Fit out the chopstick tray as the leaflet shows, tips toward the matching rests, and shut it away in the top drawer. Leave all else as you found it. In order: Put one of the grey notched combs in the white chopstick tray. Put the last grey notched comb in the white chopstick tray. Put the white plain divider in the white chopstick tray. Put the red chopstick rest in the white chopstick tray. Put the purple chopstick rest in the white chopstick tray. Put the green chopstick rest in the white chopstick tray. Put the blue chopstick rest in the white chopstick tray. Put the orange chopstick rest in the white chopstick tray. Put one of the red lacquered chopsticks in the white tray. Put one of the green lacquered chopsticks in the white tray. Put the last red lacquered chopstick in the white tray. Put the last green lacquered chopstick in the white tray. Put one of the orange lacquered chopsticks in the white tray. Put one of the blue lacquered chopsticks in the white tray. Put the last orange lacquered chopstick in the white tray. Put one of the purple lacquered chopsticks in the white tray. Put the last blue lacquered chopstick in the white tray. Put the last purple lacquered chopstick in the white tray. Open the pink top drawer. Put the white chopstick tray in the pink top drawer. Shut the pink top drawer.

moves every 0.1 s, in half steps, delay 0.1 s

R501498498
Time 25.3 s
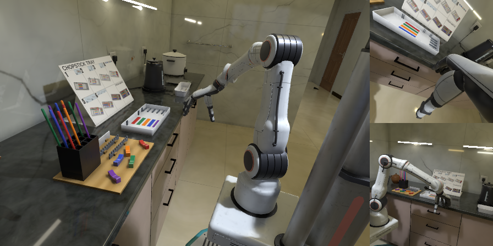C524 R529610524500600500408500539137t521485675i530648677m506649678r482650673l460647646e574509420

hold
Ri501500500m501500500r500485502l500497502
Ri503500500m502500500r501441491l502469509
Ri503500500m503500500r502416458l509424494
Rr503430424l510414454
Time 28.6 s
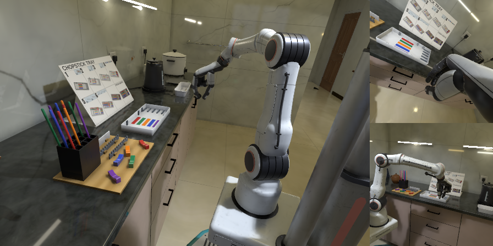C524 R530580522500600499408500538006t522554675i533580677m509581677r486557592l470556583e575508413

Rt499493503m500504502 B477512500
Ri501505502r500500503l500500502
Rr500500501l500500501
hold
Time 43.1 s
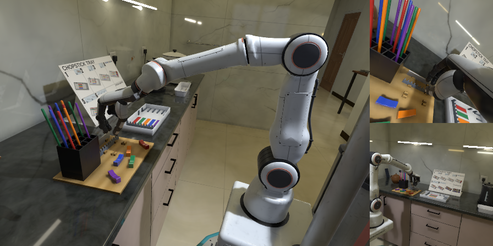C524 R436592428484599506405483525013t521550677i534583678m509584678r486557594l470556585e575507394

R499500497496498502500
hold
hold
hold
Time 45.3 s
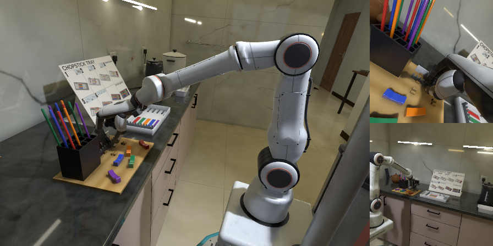C524 R435603427483598504404482520009t521552677i534582678m509582678r486557594l470556585e572508395

Rt500499500i500496500m500499500
Ri500495500m500501500
Rt501503499i499500500m500498499
Rt501510498i499499499m499496499r500500497l501500498
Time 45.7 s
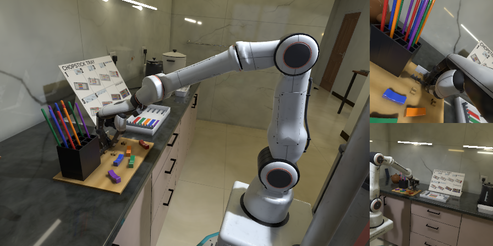C524 R435603427483598504404483520003t521554677i534577678m509578678r486557594l470556585e571508395

Rt502514496i498497498m499493498r500500496l501500496
Rt501513496i499495498r500500496
Ri499494498m500493497r500500496l501501496
Rr500500496l501501496
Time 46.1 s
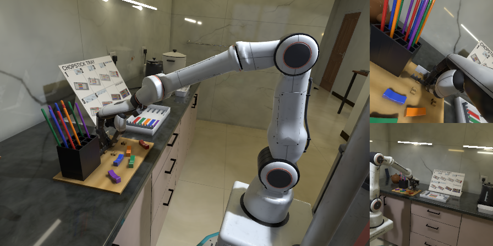C524 R435603427483598504404483520000t521557676i533578678m509578678r486557590l470556581e571508395

Rr500500496
Rr500501496l500501497
Rr499501496l500501497
hold
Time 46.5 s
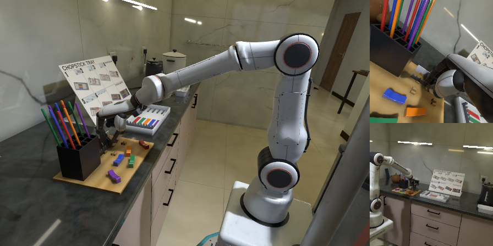C524 R435603427483598504404483520000t521557676i534577678m509577678r486557586l470557578e571508395

Rr499501496l500501497
hold
R500498500
Rr500502499l500501499
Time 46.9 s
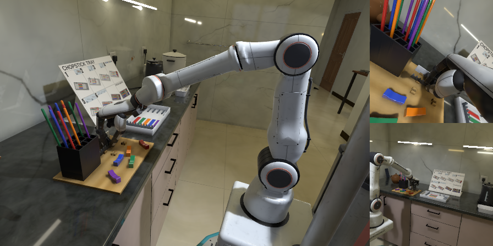C524 R435603427483598504404483520000t521557676i534577678m509577678r486558581l469559573e571508395

hold
hold
R500474500t501511497i499496499r500502499
R501450503500502500500t500510497m499494497
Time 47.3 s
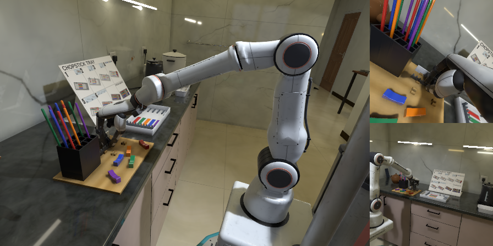C524 R435603427483599504404483520000t521557676i534577678m509577678r486560580l469560573e571508395

R506440516500506500500t500509497m499495497
R514450533500510500500t500508497i499496498
R523462560498524499500m500496498
R530476582499536497500
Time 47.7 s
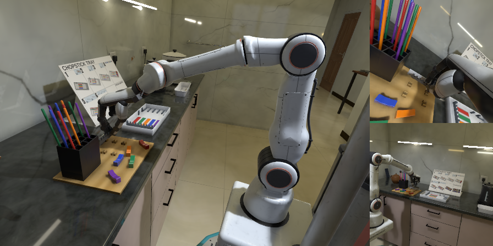C524 R437592432483598505405482526000t521556677i533577678m509577677r486561579l469560572e575507394

R532488593501544496500t500508498i500497499
R531490592501548496500
R529492588502550497500
R530496586503552495500i499497499
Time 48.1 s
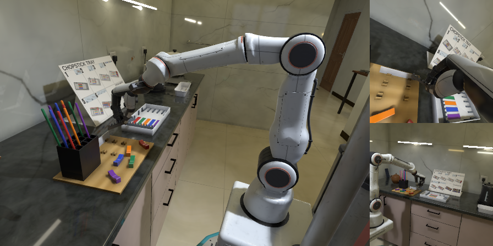C524 R444589452488599507419486557000t521556677i534578678m509577678r486561579l469560572e576507395

R527498582503552495500
R526502581503552495500
R525504579503550495500
R527504580502550494500
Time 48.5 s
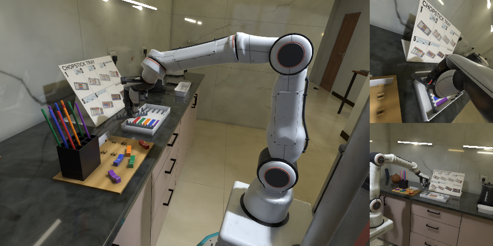C524 R450589470494599511446488583000t521556677i534578678m509577678r486561579l469560572e570508397

R527504580502550494500
R526504581502550494500
R528504585502552494500
R530506589502550494500
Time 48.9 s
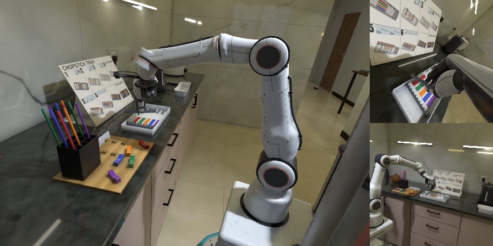C524 R456590488501599511481490598000t521556677i534578678m509577678r486561579l469560572e560511403

R528510585503544495500
R527514580502538497500
R524518569501530496500
R518518553501522496500
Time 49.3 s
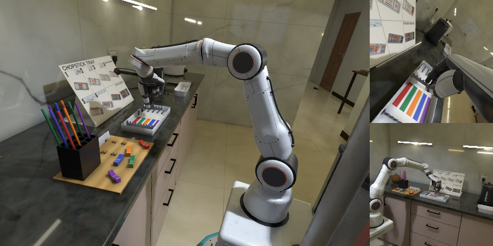C524 R462592506507599509512490599000t521556677i534578678m509577678r486561579l469560572e548517412

R512512529
R505504508503504499500
hold
hold
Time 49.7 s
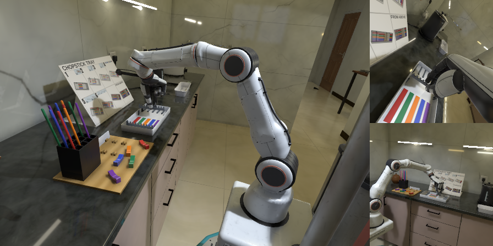C524 R464594511509599509520489597000t521556677i534578678m509577678r486561579l469560572e544520417

hold
hold
R501502498500498500500
R501506496498496499500
R502506494498494499500
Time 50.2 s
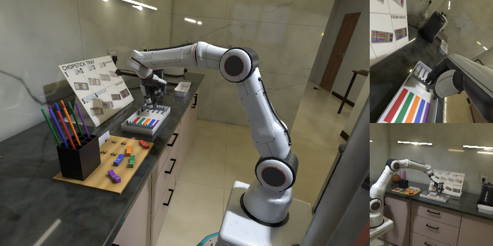C524 R464595511509599509519489597000t521556677i534578678m509577678r486561579l469560572e543520417

R502506494499494502500
R501506496499496502500
R502508501
R502508504
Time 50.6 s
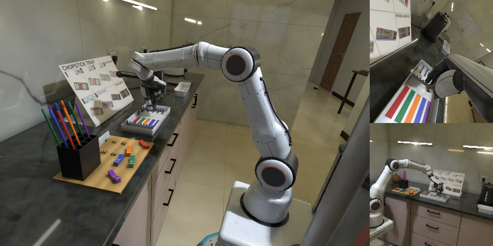C524 R464596510508599509516490598000t521556677i534578678m509577678r486561579l469560572e544520416

R502506504
R501504503
R499504502
R499502502
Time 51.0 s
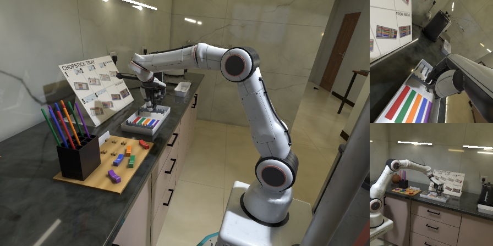C524 R464598511509599508516490598000t521556677i534578678m509577678r486561579l469560572e544520417

R500502500
R501502496
R501502496501500503500
R502500497
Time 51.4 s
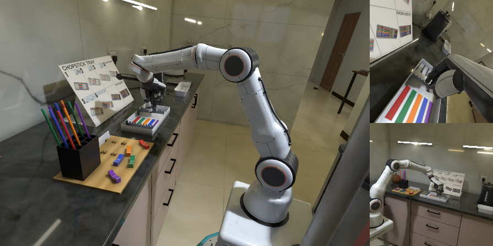C524 R463599511509599508516490598000t521556677i534578678m509577678r486561579l469560572e544520417

R503500499501500503500
R503502502
R505504503501500503500
R504506501499500504500
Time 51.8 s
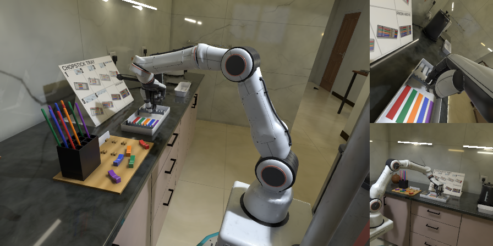C524 R463600511507599509516490598000t521556677i534578678m509577678r486561579l469560572e544520417

R506506499501500506500
R507508497503500507500
R505510496501500506500
R503510499
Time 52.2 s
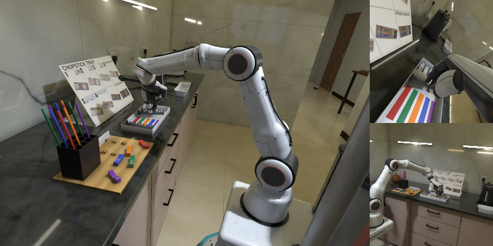C524 R464602511503600509516490598000t521556677i534578678m509577677r486561579l469560572e546519416

R501510498
R501510498
R501508498
R503508499
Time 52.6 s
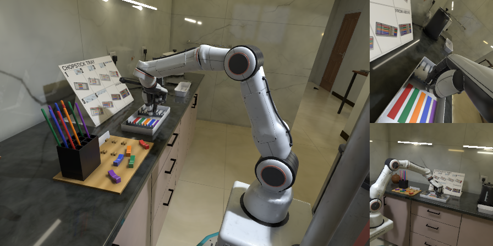C524 R464604511502600509516490598000t521556677i534578678m509577678r486561579l469560572e546519416

R503510499
R501498498
hold
hold
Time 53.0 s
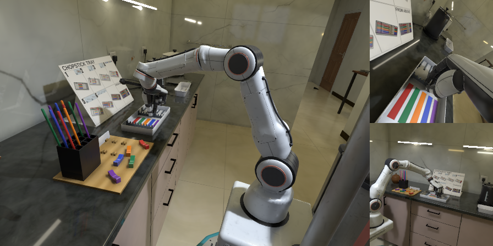C524 R464605511502600510516490598000t521556677i534578678m509577677r486561579l469560572e546519416

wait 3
Rt499506498i500498499m500497499
Rt500503499i500499500m500499500
Rt500499500i500501500m500501500
hold
Rt500498500i500502500m500502500
Rt500498500i500502500m500502500
Rt500495500i500504500m500504500r500500501l500500501
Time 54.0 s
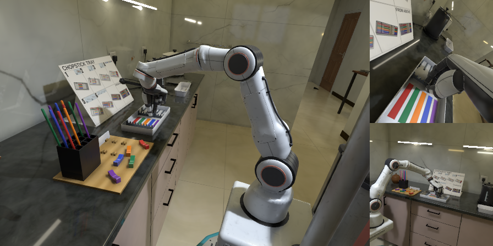C524 R464605511502600509516490598004t521554677i534580678m509579678r486561579l469560572e546519416

Rm500504500r500499502l500500504
Ri500502500r500497509l501497507
Rr500498505l501496508
R503496499t501500500r500498509l501497506
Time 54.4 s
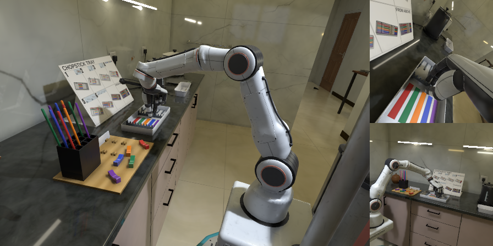C524 R464605511502600509516490598012t521550677i534583678m509583678r486559585l469558578e546519416

R501474498r500499507l500500502
R498448492l501500503
R484444463500488500500
R469462427500472500500
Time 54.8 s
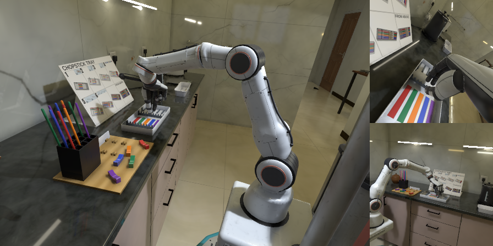C524 R463598509501600510515490598013t521550677i534583678m509583678r486557593l469556583e547518415

R458480403500458500500
R454490396498448499500l500500501
R455496397498444499500
R458496401497442501500
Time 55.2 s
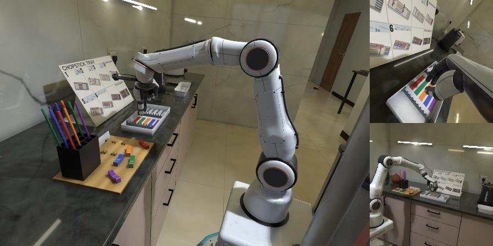C524 R453594489500600510482490598013t521550677i534583678m509583678r486557593l470556584e554513406

R458496403496440502500
R459496409496440502500
R461496413496442502500
R461494410496442502500
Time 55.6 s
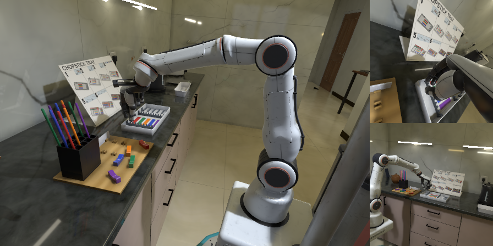C524 R445594470497600509446491584013t521550677i534583678m509583678r486557593l469556585e562510401

R460494407496442502500
R457496405496442502500
R453496400496442502500
R451496396496446502500
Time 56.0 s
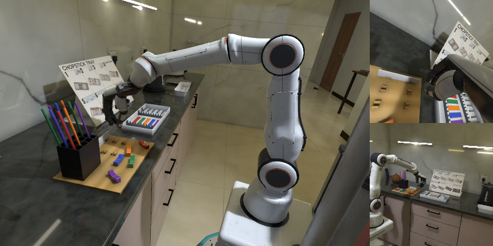C524 R434593447494600506413492548013t521550677i534583678m509583678r486557593l469556585e565509398

R458494411496458502500
R469496430494470501500
R483496460494484501500
R494500487
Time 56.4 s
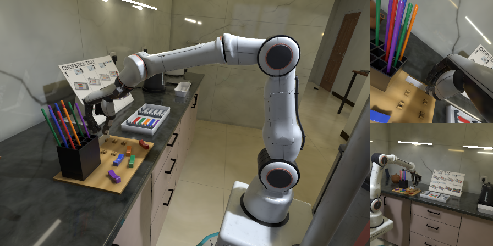C524 R426592429493600503403493521013t521550677i534583678m509583678r486557593l470556585e562510398

hold
hold
R501516498499500502500
R499534497
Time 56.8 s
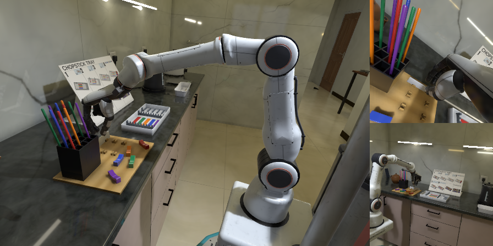C524 R425593429492600502402492521013t521550677i534583678m509583678r486557593l469556585e561510398

R501538498
R502526501
R502522501
R503522499
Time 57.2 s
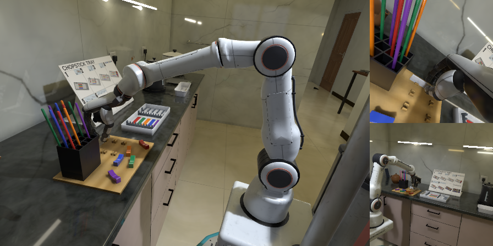C524 R425600428492600502402492521013t521550677i534583678m509583678r486557593l469556585e560510398

R503514499
hold
hold
Rt500504500i500497500m500497500
Rt500506500i500495500m500495500
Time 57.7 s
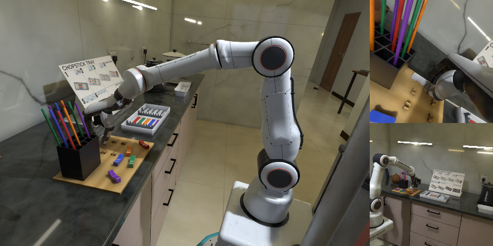C524 R425603428492600502402492521013t521550677i534583678m509583678r486557593l469556585e559511399

Rt500506500i500495500m500495500
Rt500506500i500495500m500494500
Rt500501500i500495500m500494500
Rt500503498i499499499m499498499
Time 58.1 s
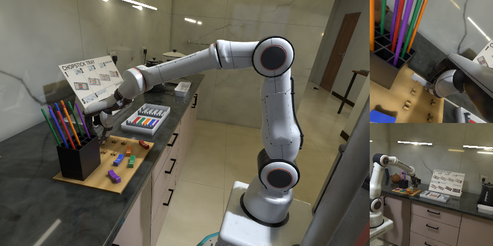C524 R425603428492600502402492521002t522555678i534578678m509578679r486557593l469556585e559511399

Rt501509497i499498499m499498498r500500498l501500498
Rt501515495i499497498m499497497r500500496l501501496
Ri499495498m500495497r500500496
R502494501t501512496r500500496l501501496
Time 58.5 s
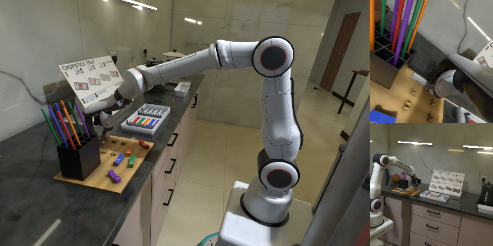C524 R425603428492600502402492521000t521557676i534577678m509578678r486557591l470556582e559511399

R502472501t501510497r500500496l501501497
R502448504m499495498r500500496l500501497
R510440521500504500500t501509497i499496499r499501496l500500497
R520450542500512500500m500496498r499501496l500501497
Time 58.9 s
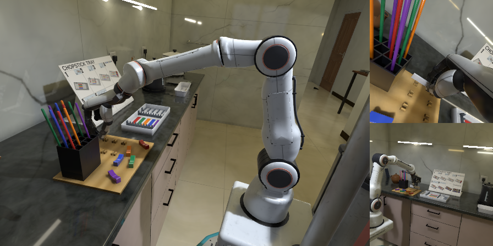C524 R425596429492600502403492521000t521556677i534577678m509577678r486557586l470558578e560510398

R531462570500524500500t501508498r500501496l500501497
R540478588501534498500r500501496l500501497
R544488598502542497500r500501497l500501497
R547490600502548497500
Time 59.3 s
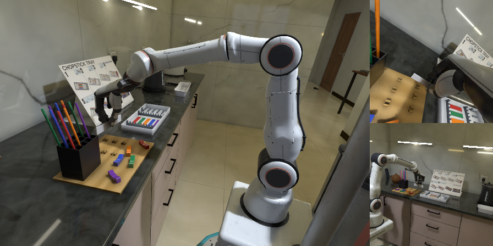C524 R431589442493600503407492536000t521556677i534577678m509577678r486558582l469559574e564509399

R544494601504552498500r499502499
R544496598505552496500
R542500597505554496500r499502499
R540500596505554496500
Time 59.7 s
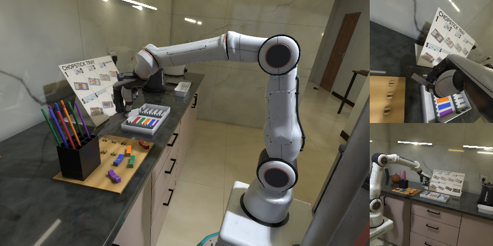C524 R442588467496600505431494572000t522556677i534577678m510577678r486560580l469560572e564509400

R541504594505554496500
R542504597505554496500
R542504597506554494500
R542504599506554494500
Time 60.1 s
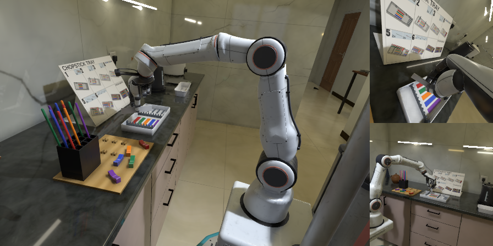C524 R451589488500600507465494593000t522556677i534577678m510577678r485561579l469560572e558511405

R542504599503552495500
R541506598503548495500
R541510591505540496500
R536514581504534498500
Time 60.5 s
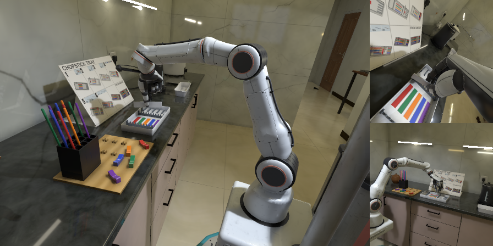C524 R460590510506600507502493600000t522556677i534577678m510577678r485561579l469560572e548517414

R530516567504526498500
R523518553502518497500
R515512529501510498500
R506504509
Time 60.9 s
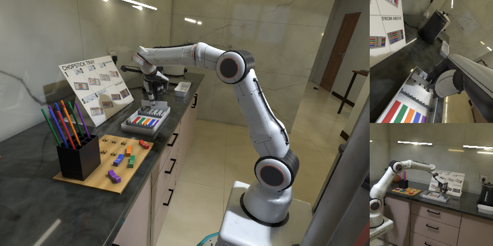C524 R466594523508599506519492598000t522556677i534577678m510577678r485561579l469560572e542523422

R501498498503500499500
hold
hold
hold
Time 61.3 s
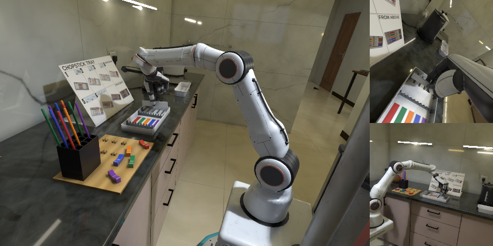C524 R466594524508599507520491598000t522556677i534577678m510577678r485561579l469560572e542524423

R499502497m499497499
R499506494
R499508494497500501500
R499508494
R500508500
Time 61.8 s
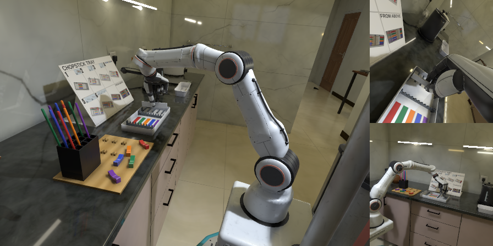C524 R466595523508599507519491598000t521556677i534577678m509578678r485561579l469560572e541524423

R501508503
R502504504
R501502503
R499502502
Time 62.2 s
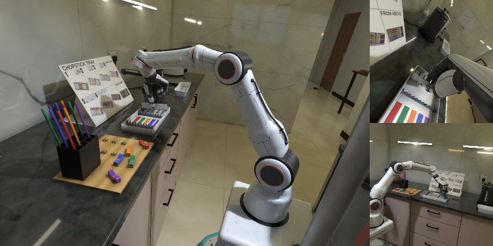C524 R465597523508599506520492598000t521556677i534577678m509578678r485561579l469560572e541524424

R499504502
R500502500
R502502497501500503500
R502502494
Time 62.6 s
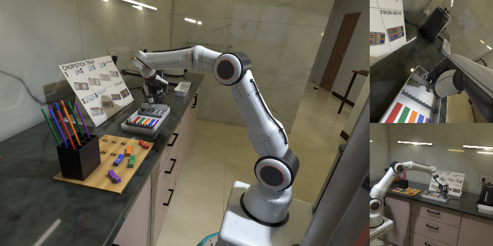C524 R465598524508599506520492598000t521556677i534577678m509578678r485561579l469560572e540525424

R502500494
R501502498502500501500
R503504502501500503500
R503504502
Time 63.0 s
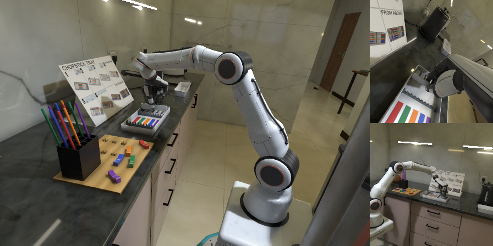C524 R465599523507600507520492598000t521556677i534577678m509578678r485561579l469560572e541524423

R503502502501500503500
R506506499501500506500
R507508497502500508500
R507510497t500507497
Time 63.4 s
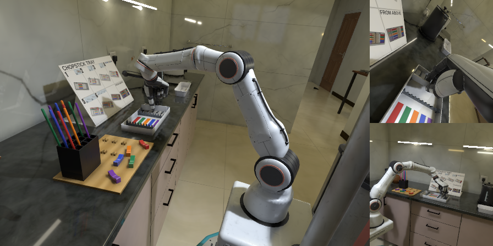C524 R465600524504600507520493598000t521556677i534577678m509578678r485561579l469560572e542523423

R504508498501500503500
R502510497
R503510499
R503510499
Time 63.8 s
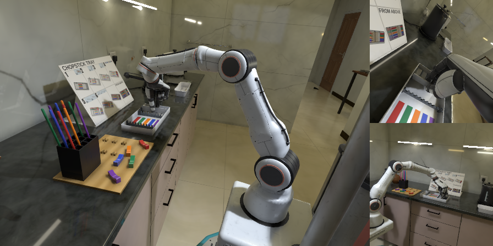C524 R466602523501600507520493598000t521556676i534577678m509577678r485561579l469560572e544522422

R503510499
R501508498
R501506498
R501498498
